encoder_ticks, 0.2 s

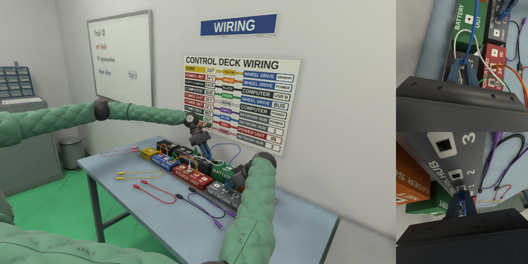R joints 80 48 -79 80 121 -77 -73, 891 -264 70, -10 64 -76, -99 -16 -1, 14. L joints 90 25 -93 73 116 -56 -42, 967 -39 100, 9 -63 -77, -99 -15 0, 14. Torso joints 539. Base. Camera 299 -764 587, 60 73 -34, 78 -62 4
2958,2596,1144,2956,3422,1172,1220,14,3076,2334,995,2881,3365,1413,1572,14,539,0,0,2048

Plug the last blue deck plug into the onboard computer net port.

2956,2594,1144,2953,3419,1172,1219,0,3082,2332,982,2877,3376,1418,1567,0,530,0,0,2048
